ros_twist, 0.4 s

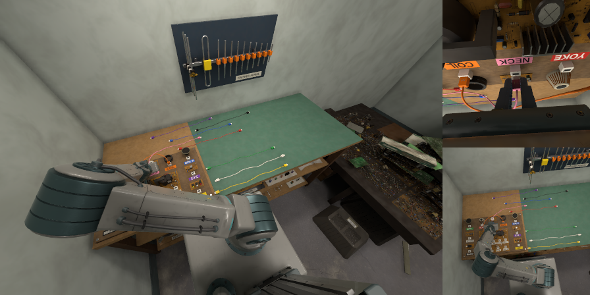R 512 326 58, 62 2 -79, -3 100 0, 13. Base. Camera -6 123 746, 58 -23 -78, -37 -93 0

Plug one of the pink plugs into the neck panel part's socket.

twist: {linear: {x: 0.000, y: 0.000, z: -0.027}, angular: {x: -0.01, y: 0.01, z: 0.01}}
gripper: {position: 0.000}
cmd_vel: {linear: {x: 0.000, y: 0.000}, angular: {z: 0.000}}
